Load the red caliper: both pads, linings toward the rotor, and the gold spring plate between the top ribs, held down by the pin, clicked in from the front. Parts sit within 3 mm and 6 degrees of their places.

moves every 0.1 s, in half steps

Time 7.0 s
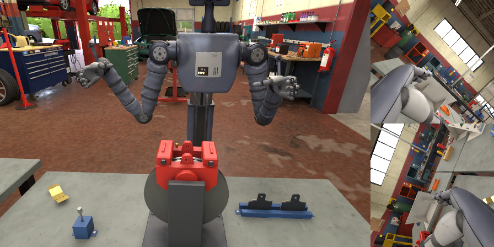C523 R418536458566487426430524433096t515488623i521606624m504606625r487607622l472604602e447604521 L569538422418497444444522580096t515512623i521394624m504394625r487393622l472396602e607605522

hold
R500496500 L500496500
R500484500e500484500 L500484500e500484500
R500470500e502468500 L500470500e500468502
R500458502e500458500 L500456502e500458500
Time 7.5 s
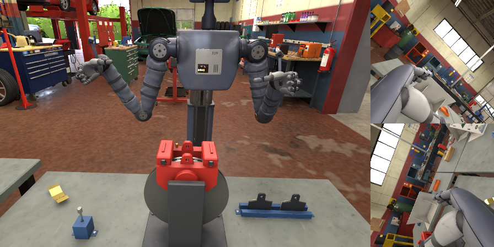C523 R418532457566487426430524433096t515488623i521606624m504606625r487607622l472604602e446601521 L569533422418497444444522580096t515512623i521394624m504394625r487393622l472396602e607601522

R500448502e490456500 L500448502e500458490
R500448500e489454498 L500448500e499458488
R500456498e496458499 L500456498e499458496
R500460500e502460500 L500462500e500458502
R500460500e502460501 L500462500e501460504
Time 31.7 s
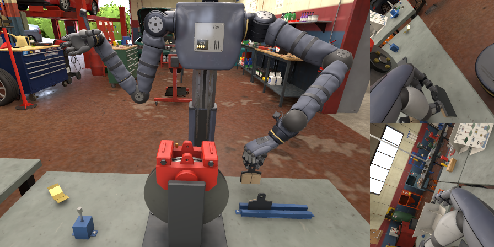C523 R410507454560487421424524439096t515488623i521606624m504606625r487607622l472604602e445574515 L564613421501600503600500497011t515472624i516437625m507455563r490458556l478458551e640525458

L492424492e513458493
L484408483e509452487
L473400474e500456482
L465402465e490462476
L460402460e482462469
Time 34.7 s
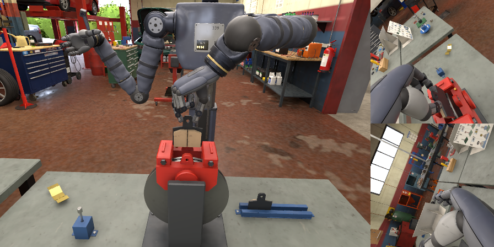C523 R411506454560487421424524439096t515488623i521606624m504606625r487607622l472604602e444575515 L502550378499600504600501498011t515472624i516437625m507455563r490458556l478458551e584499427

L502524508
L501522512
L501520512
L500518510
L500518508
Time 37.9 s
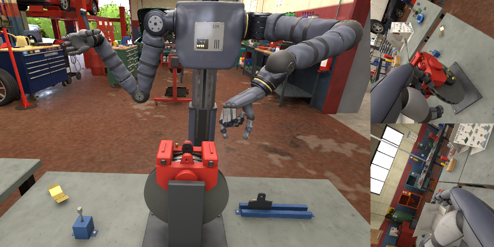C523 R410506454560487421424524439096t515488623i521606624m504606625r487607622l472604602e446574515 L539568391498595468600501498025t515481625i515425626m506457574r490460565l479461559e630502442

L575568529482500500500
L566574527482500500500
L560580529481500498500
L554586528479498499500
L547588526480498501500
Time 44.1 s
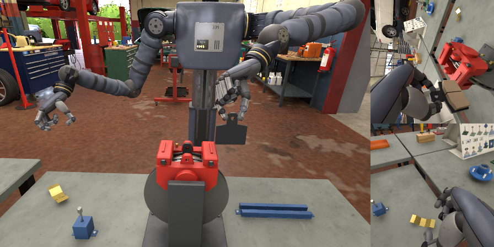C523 R389585427538586465426505433031t516515608i516578609m506543574r490540566l479539559e434570522 L526545374499581441600500498011t516472624i515437626m506455563r490458556l478458551e621487437

R479586466524494529500 L396494494e415496463
R479586466525494529500 L395508499498500500500e410504466
R479584466525494529500 L410510501e422506476
R479586466524494531500 L429510503
R479588466524494529500 L459504502
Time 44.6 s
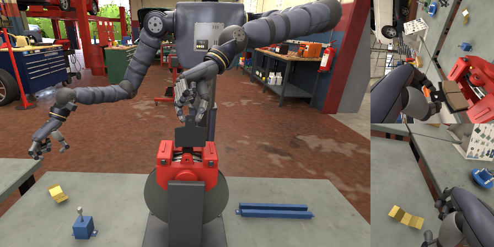C523 R382607420516598486430502429031t516515608i516578609m506543574r490540566l479539559e431569513 L504547373500581441600499498011t515472624i515437626m506455563r490457556l478458551e600488429

R482590467523494527500 L484500502
R488582474518496522500 L500498502
R494570485510498514500
R499544494
R500516500500500502500 L500498502
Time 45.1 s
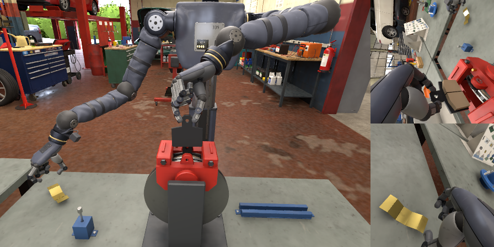C523 R379627415501600500432501426031t516515608i516578609m506543574r490540566l479539559e432568503 L502547373499581441600500498011t515472624i515437626m506455563r490457556l478458551e598489428

hold
hold
hold
hold
R500526502498502500500 L504506499500500502500
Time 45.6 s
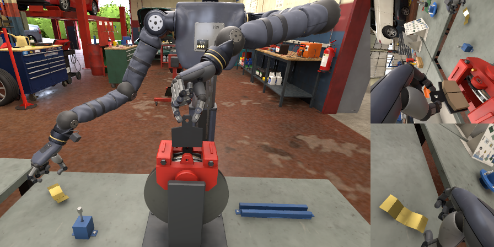C523 R379627414500600500432500427031t516515608i516578609m506543574r490540566l479539559e432568503 L502547373499581441600500498011t515472624i515437626m506455563r490457556l478458551e598489428

R501548506 L505512497501502504500
R503552505 L505520497
R500538502 L503522497
R500528500500502500500 L501524494
R500518500t501504499i501497499 L499520488
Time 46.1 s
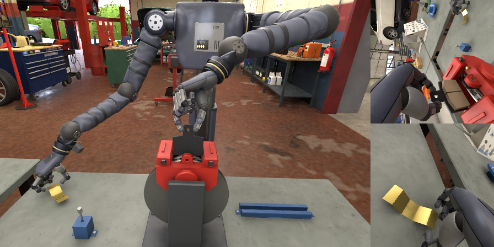C523 R379638415500600500431500428031t516515608i516578609m506543574r490540566l479539559e434569501 L502553372497581441600501498011t515472624i515437626m506455563r490457556l478458551e599493428

R500508500t501505498i501496499 L499520488
L500520492
Rt500504499i500495500 L501520496
Rt500504500i500495500 L500518498
R500500502i500495500 L500524500502500501500
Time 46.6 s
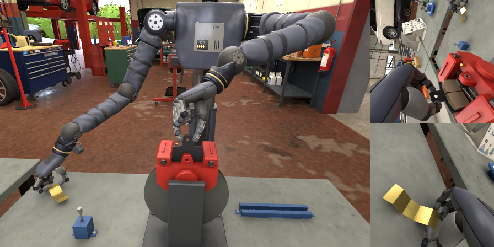C523 R379639415500600500431500428021t516522606i517571608m506543574r490540566l479539559e434569500 L502559370497581442600502497011t515472624i515437626m506455563r490457556l478458551e597497428

Ri501495500 L500532500504500501500
Rt500499500i500499500 L500536500506500501500
R500500500500498500500i501498499m500500499 L500536502508500500500e489512498
Rt500501499i500497498m500500497r500500497l500501498 L500530502508500500500e489508498
Rt501504499i501494498l501500497 L500520500506500499500e492506500
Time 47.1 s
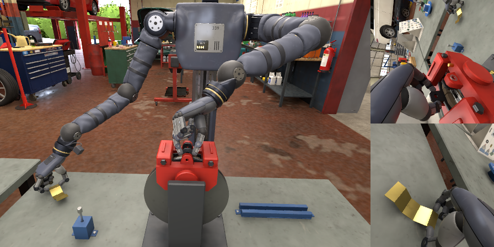C523 R379639415500600500432500427019t516521606i517568607m506543573r490540565l479539559e434569500 L502568370497584447600502498011t515472624i515437626m506455563r490457556l478458551e595501428

Rt500504499i500496499m500500497r500500497 L500514502504500499500e496506501
Rm500500497r500500497l500500498 L502510501e496506499
Ri501496499m500500497r500500497l500501498 L500506502
Rm500500497
Rr500501498l500501498 Lt501490498
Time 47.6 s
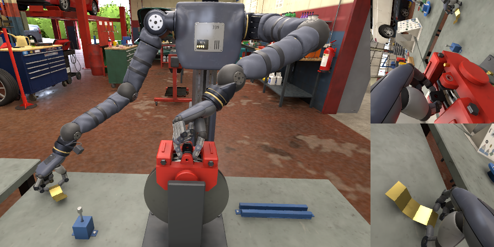C523 R379639415500600500432500427018t517523607i517569608m506543568r490540560l479540555e434569500 L502571370497585448600502498011t515472624i515437626m506455563r490457556l478458551e594502428

hold
R502498500 L500500500t501492498i501508498
R502488500 Lt500497499i500503499
R502476501 L500500500501502498500t500501500i500499500
R508460500 Lt500502500i500498500
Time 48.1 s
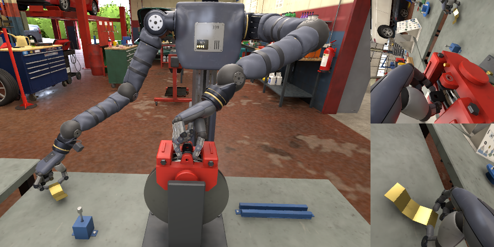C523 R379635415500600500432500427018t517523607i517569608m506543567r490541559l479541554e434569501 L502571370498586448600501497013t515473624i515436626m506455563r490457556l478458551e593502428

R520446497498496500500 L500496502500498500500t500503500i500497500
R545434497499490502500 L503480503t500504500i500496500
R565428497499486502500 L506462507t500505500i500494500m500500502r500500503l501502504
R575426496499486502500 L521446511498500500500t500502500m500501507r500501504l500501503
R577426494497484503500 L541442517m500501509r500502507l501502506
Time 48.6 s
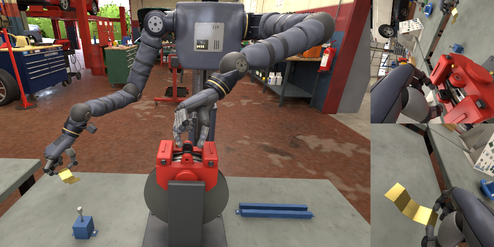C523 R394617414498600498439497421018t517523607i517569608m506543567r490541559l479541554e437571510 L505562372498585448600501498020t515478624i515429626m506456567r490458559l478459554e597498428

R579428493496484501500e507504513 L565460521498500500500r500501504l500501503e570466516
R579430493498484500500e517508510 L582482525498500499500m500500505r499499503l500500503
R578430491499484502500 L590494526496500499500m500500502r500500502l500500502
R580430489497484503500 L592496525m500500502r500500502
R580432489497484503500 L592494523498500499500
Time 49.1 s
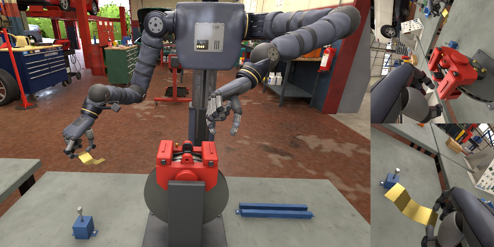C523 R413600413496600495450493413018t517523607i517569608m506543567r490541559l479541554e441573513 L525558378498584445600501498020t515478624i515429626m506457574r490459564l478460558e618492435

R580432489498484500500 L590494524498500499500r500501501l501500501
R579432487498484500500 L579496522496500499500r500501501e570488545
R579434487499484502500 L566496519
R581438485499484502500i501494498m500501499 L540498511500500498500r500500501
R582438482496484501500 Lr500500501l500501501
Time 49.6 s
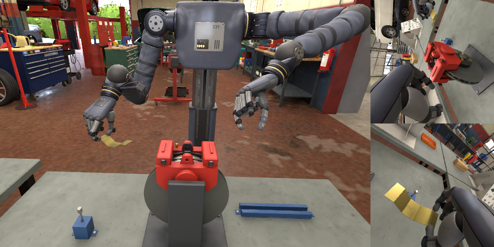C523 R437581409494599491465490407018t517523607i518569608m506544567r490541559l479541554e444573507 L544556384499582443600500498020t515478624i515429626m506457574r490460566l479460559e634490445

R582440480496484501500
R582442480499484502500 L498500499
R583444478499484502500
R587444475497484503500
R590448472497484503500e511486434
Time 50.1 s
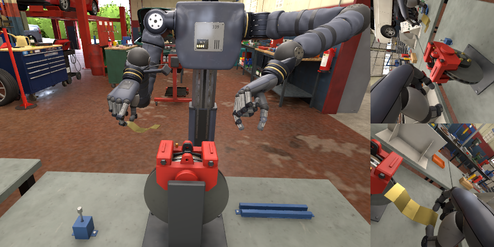C523 R459565403493599487480486403018t517523607i518569608m506544566r490541559l479541554e450573494 L544556383499582443600500498020t515478624i515429626m506457574r490460566l479461560e634490445

R589454468498484500500e500480430
R586462463498484500500e510478432
R586470457496484501500e508472432
R588480448497484503500e498466433
R582492441497486503500e501464436
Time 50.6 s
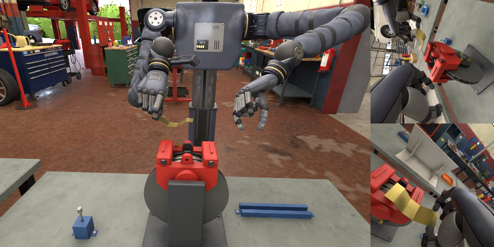C523 R481557393492598484493484402018t517523607i518569608m506544566r490541559l479541554e451566475 L544556383499582443600500498020t515478624i515429626m506457574r490460566l479461560e634490445

R564506431498488500500e501464444
R539518423498492499500e497466453
R516522430498496499500e500474467
R502520448
R497510472
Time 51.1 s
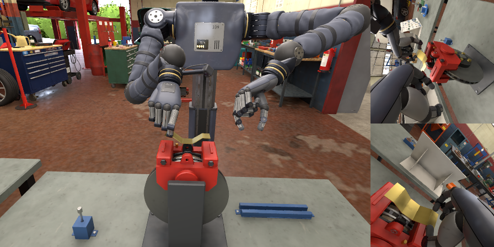C523 R491562375493598483499483401018t517523607i518569608m506544566r490541559l479541554e452558464 L544556383499582443600500498020t515478624i515429626m506457574r490460566l479461560e634490445

hold
R500500500
hold
hold
R499506502498498507500
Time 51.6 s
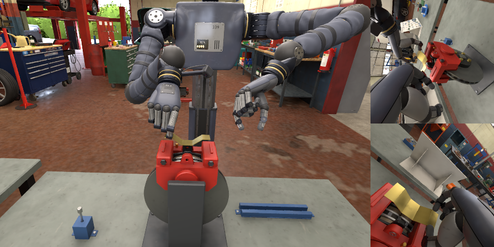C523 R491562374493598482499482402018t517523607i518569608m506544566r490541559l479541554e453558463 L544556383499582443600500498020t515478624i515429626m506457574r490460566l479461560e634490445

R501512504497494511500
R501514504
R500514502499498502500
R499512504
R499508506
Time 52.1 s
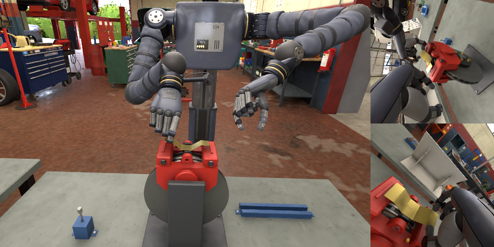C523 R491565375488597480503481402018t517523607i518569608m506544566r490541559l479541554e451559465 L544556383499582443600500498020t515478624i515429626m506457574r490460566l479461560e634490445

R499506504
R500506502502500500500
R501508498512502499500t499501499i501494497
R501508494520502499500e503476468
R500510492522502499500e496470466
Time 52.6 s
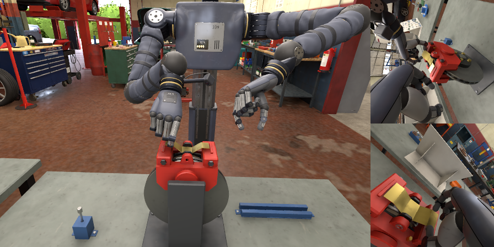C523 R491568375488599490502490400019t517523607i518568608m506544566r490541559l479541554e452557463 L544556383499582443600500498020t515478624i515429626m506457574r490460566l479461560e634490445

R499510494520502499500e495474472
R504508499512500499500
R507504502
R502506501501500494500
R498508500500500490500
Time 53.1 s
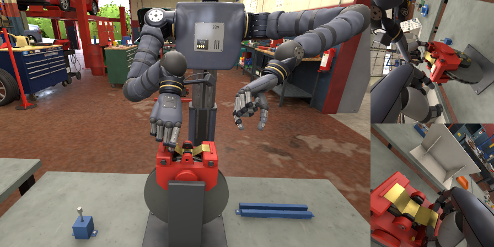C523 R491570375490599498502498400019t517523607i518568608m506544566r490541559l479541554e452555460 L544556383499582443600500498020t515478624i515429626m506457574r490460566l479461560e634490445

R496508501498500492500
hold
R500500500
hold
Ri500496498
R500500500500502500500t500501500i500499500
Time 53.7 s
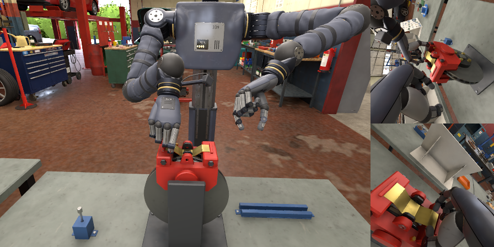C523 R491571375493600497501497400019t517523607i518568608m506544566r490541559l479541554e451555461 L544556383499582443600500498020t515478624i515429626m506457574r490460566l479461560e634490445

Rt500499500i500501500
Rt500497500i500502500
R500498500500498500500t500496501i500504500
R500482500t499495500i499505500
R500462500t499495500i499506500m500499503r500500502l500500502
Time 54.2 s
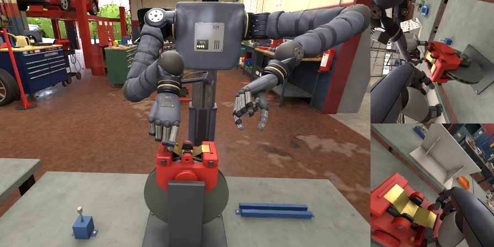C523 R491568375493600497501497400026t516518607i517573608m506544567r490541559l478541554e451555460 L544556383499582443600500498020t515478624i515429626m506457574r490460566l479461560e634490445

R500446502t500498499m500499505r500498503
R502442501m500500506r500498503
R502460500m500500505r500499503l500500502
hold
Rr500500502l500500502
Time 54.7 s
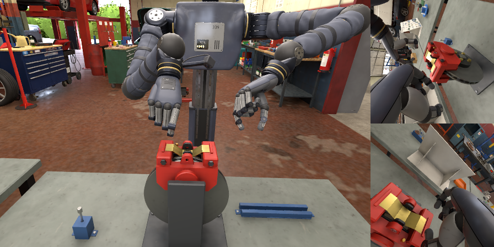C523 R492559375494600497501497400028t516517607i517576608m506543574r490540564l478540557e452551456 L544556383499582443600500498020t515478624i515429626m506457574r490460566l479461560e634490445

Rr500500502
Rl500500501
Rt501498504i499504505m500500504l501499502
Rt503491512i501513514m499505523
Rt500482516i504522516m498528544
Rt497476512i506522510m499552544
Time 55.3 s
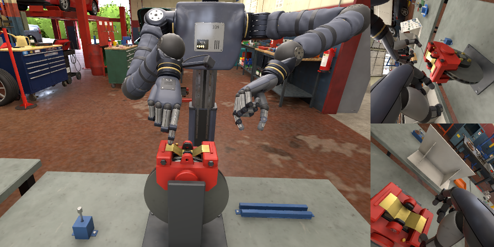C523 R492559375494600497501497400056t518504621i518595624m504556609r490540566l479539559e452551456 L544556383499582443600500498020t515478624i515429626m506457574r490460566l479461560e634490445

Rt498481505i506515503m500553527r500501501
Rt500489501i504506500m502538508
Rt500495500i502502500m502518501
hold
hold
hold
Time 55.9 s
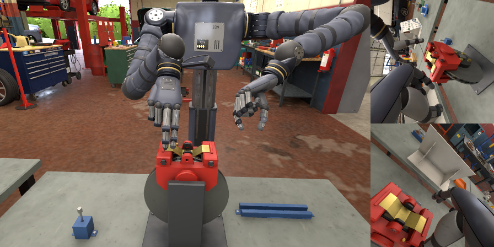C523 R491559375494600497501497400096t516488623i523606624m506606626r491540566l479539560e452551456 L544556383499582443600500498020t515478624i515429626m506457574r490460566l479461560e634490445

R468504497t499508501i500496501m500496500
R435512493501500498500t499516501i500488501m500488500
R412522492501502498500t499515501i500488501
R404532492501502498500t500512500i500489500m500489500
R402542493501502498500t500513500i500490500m500489500
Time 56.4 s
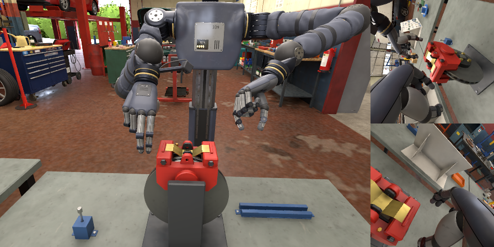C523 R475563373495600498501498400074t515504624i523592626m506594626r491540566l479539560e443552461 L544556383499582443600500498020t515478624i515429626m506457574r490460566l479461560e634490445

R405548492501502498500t500514500i500489500m500489500
R412552492500502498500t500515500i500489500m500488500
R414556494500502498500t500511500i500489500m500488500
R415562496501502498500i500489500m500488500
R415564496501502498500t500501500i500495500m500494500
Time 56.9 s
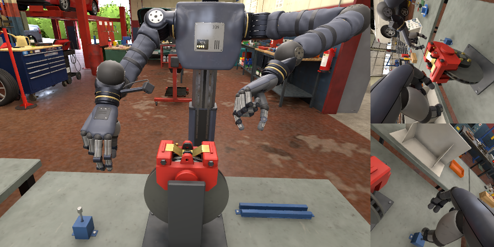C523 R451578371497600500499500400038t515522624i523575626m506575626r491540566l479539560e432554469 L544556383499582443600500498020t515478624i515429626m506457574r490460566l479461560e634490445

R417566495t500501500i500494500m500494500
R419568497499500496500t500502499i500497499m500498499r500500499
R423568498499502496500t500501500i500497500m500497500
R432568498500502498500t500503499i500498499m500498499
R454566499t500500501i501500500m500499500
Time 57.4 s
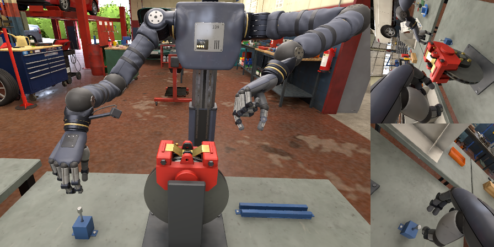C523 R430596370500600500498500400031t515524624i523570625m506570625r491540566l479539560e428554473 L544556383499582443600500498020t515478624i515429626m506457574r490460566l479461560e634490445

R479556499
R496534501
hold
hold
hold
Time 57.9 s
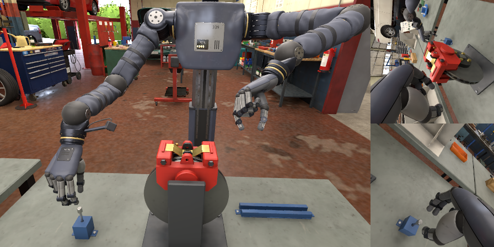C523 R427604370500600500498500400030t515524625i524570625m506570625r491540566l479539560e429554473 L544556383499582443600500498020t515478624i515429626m506457574r490460566l479461560e634490445

R501524498
R501546496
R501548498
R500536500500500500500t500506499i500496500m500496500
R500526500t500507499m500495500
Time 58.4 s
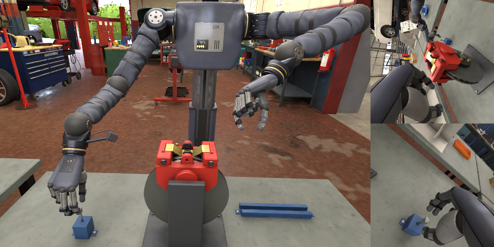C523 R427613369500600500498500400029t515525625i524569625m506569625r491540566l479539560e432555472 L544556383499582443600500498020t515478624i515429626m506457574r490460566l479461560e634490445

R500518500i499496500
R500510500t500504500i499496500m500495500
Rt500503500i500496500m500495500
Rt500503500i500496500m500495500
Rt500503500i500496500m500495500
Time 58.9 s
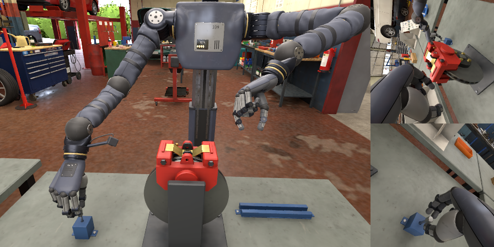C523 R427616369500600500498500400014t515533624i524562625m506561625r491540566l479539560e432555472 L544556383499582443600500498020t515478624i515429626m506457574r490460566l479461560e634490445

Rt500504500i500496500m500495500
Ri500495500m500495500
Rt500504500i500495500m500495500
Rt500499500i500495500m500500499
Ri500495500
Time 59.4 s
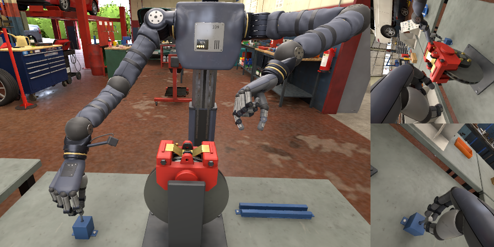C523 R427616369500600500498500400007t515535625i524557626m506556626r491540566l479539560e432555472 L544556383499582443600500498020t515478624i515429626m506457574r490460566l479461560e634490445

Rt501507498i499498499m500496498
R500496500t501515496i499497498m499493498r499500497l500500497
R500478500t501511497i499499499m500495499
R500454500t501511497i499496498m499495498r500500497
R500426502t501511497i499494498m500494498r500500497l501500498
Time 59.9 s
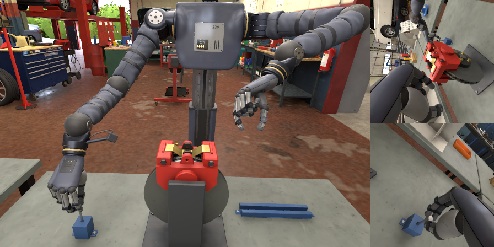C523 R427613369500600500498500400005t515536624i524557626m506556625r490540563l479540557e431555472 L544556383499582443600500498020t515478624i515429626m506457574r490460566l479461560e634490445

R508412506496498501500t500511496m499493497l501501498
R523426517488492509500t500512496m500493497r500500497l501501498
R542452529481484515500t501514495i498493497m500492496r500500497l500500498
R552472535478480518500t501516494i498492497m500492496l500500498e482522560
R554480536476480518500m499491496r500501497l500500498e486520561
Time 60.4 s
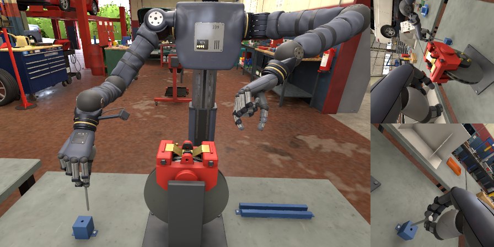C523 R434594374491599487508488401004t516537624i524556625m507555625r490540559l479540554e425558483 L544556383499582443600500498020t515478624i515429626m506457574r490460566l479461560e634490445

R554484536476480518500l500501498
R554486534476480518500
R552488535474480519500
R552486535474480521500r499501499l500501499
R552486537476480520500
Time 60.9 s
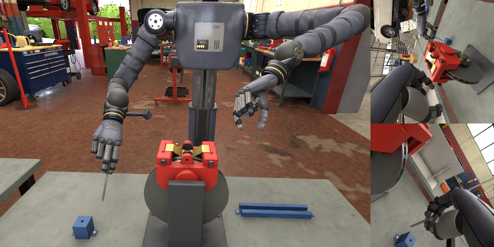C523 R448590383478590461530468410003t516537624i524556625m506554625r490541557l478541552e425563498 L544556383499582443600500498020t515478624i515429626m506457574r490460566l479461560e634490445

R552486535476480518500
R550488535474482519500t500515494m500492495r500502499
R550488535474482519500
R550488535476480518500
R549486533476480520500
